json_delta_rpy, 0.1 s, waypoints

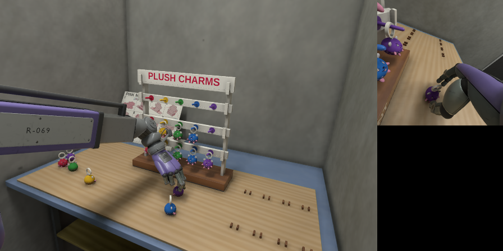R 646 -116 59, 21 -8 -97, -35 -94 0, 47, tips 14 17 122, 24 78 123, 6 79 123, -9 31 78, -19 32 70. Base. Camera 16 -500 515, 84 46 -30, 49 -87 4

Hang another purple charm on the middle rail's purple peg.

{"arm": {"position": {"x": 4.8, "y": -3.1, "z": -22.4}, "rotation": {"roll": 0.3, "pitch": -0.2, "yaw": -1.1}, "grip": 0.39, "thumb": {"thumb_x": 0.6, "thumb_y": 7.1, "thumb_z": 0.0}, "index": {"index_x": 0.0, "index_y": -7.1, "index_z": 0.0}, "middle": {"middle_x": 0.0, "middle_y": -6.5, "middle_z": 0.0}, "ring": {"ring_x": -0.1, "ring_y": -0.1, "ring_z": -0.2}, "little": {"little_x": 0.4, "little_y": 0.2, "little_z": 0.3}}, "base": {"forward": 0.1, "left": 0.1, "turn_left": 0.0}}
